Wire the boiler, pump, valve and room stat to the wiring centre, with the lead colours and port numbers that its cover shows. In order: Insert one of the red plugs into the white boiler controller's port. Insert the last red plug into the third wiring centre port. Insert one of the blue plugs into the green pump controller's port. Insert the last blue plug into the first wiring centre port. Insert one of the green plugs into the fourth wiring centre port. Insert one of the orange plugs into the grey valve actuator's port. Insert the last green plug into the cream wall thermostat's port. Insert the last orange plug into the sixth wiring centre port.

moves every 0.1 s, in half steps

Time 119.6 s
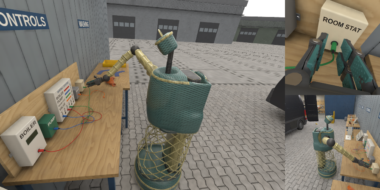C528 R344662608408537488487500599030e481561649

R593476472499498498500e559458513
R577484472500486496500e563484527
R558492476502474492500e571520548
R543498483503468489500e568540555
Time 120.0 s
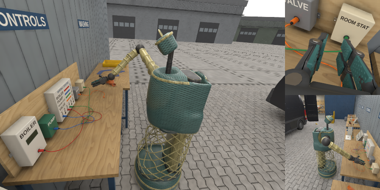C528 R362659601412541477474500597030e495558655

R532500483503464486500
R524500481507464484500
R522500482508464486500
R523500484508464486500
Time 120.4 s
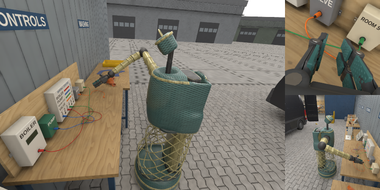C528 R368659598426551457450500586030e506569665

R522500487508466486500
R521500485509464488500
R522500482508464490500
R524502481506464491500
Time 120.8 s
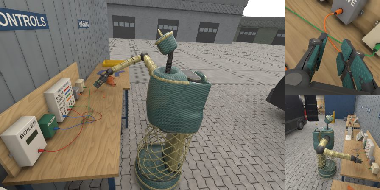C528 R373659595444560443429500570030e510582670

R522500482506462494500
R523502484505462497500
R524504485502462499500
R526504484499462498500
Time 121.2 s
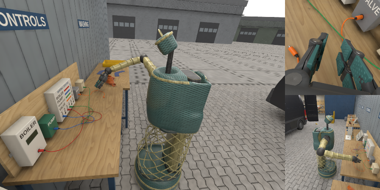C528 R378659591463562431412500547030e508588671

R525504483497462499500
R523504484497464502500e478514495
R524506485492464502500e475516494
R525506487489464502500e471512492
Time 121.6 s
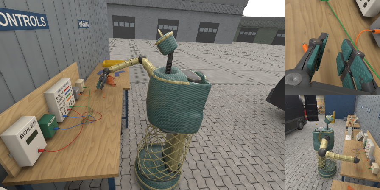C528 R384661588483559421402500521030e504592670

R522506487489464502500e468506489
R524506485487464501500
R523508488486466499500
R524512490486466499500
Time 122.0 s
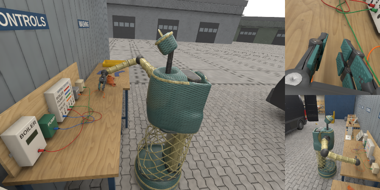C528 R389662586505550414400500494030e496593667

R524514490485466498500
R523516488486466497500
R522520487486468497500
R518524487489472497500
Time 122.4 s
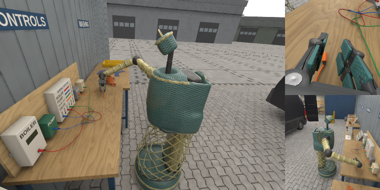C528 R394666584527540413405500470030e486594663

R514524492493476497500
R509520495496482498500
R503516493499488498500
hold
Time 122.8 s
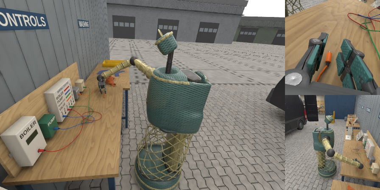C528 R395671583538537415409500459030e478595658

R501502497
hold
hold
R500504493
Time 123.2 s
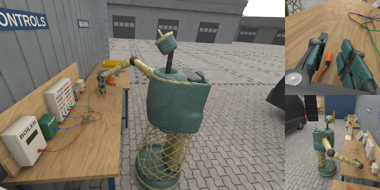C528 R395671583538537416409500459030e477595658

R502512487
R505524485
R505532485e495516499
R503530489
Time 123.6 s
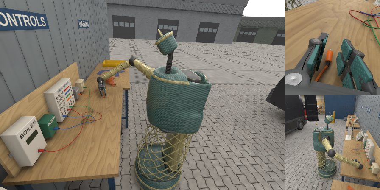C528 R396677580538537416409500459030e476597657

R501524495
R501518497
R501510497501502502500
R502504499
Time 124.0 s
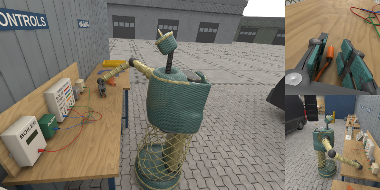C528 R396680579538538415409500459030e475599657

R501502497
hold
R501502497500500500470
hold
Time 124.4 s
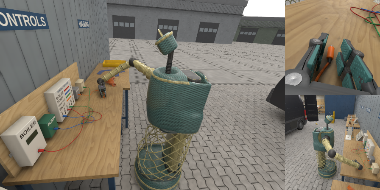C528 R396680579538537415409500459022e475599657

hold
hold
hold
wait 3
R498484497
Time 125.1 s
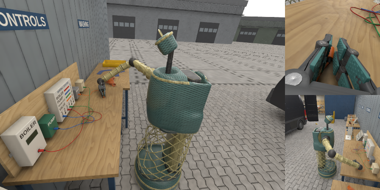C528 R396680579538538415409500459014e475599657

R497466495
R495448489503512501500
R492440479505526501500
R490444471509534504500
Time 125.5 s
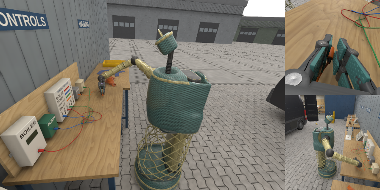C528 R394669576526541413404500471014e481595660

R485458464511534503500e551484526
R481468460511536503500e543488521
R480476463513536502500e538486517
R483480464513536502500
